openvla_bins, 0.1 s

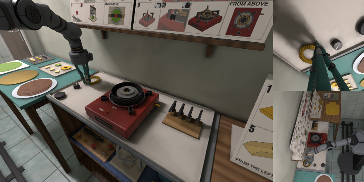R -320 -63 823, 3 80 60, -40 56 -72, 23. Base. Camera 434, 0 -83 -56

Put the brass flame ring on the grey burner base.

128 124 124 128 128 128 1 128 128 128
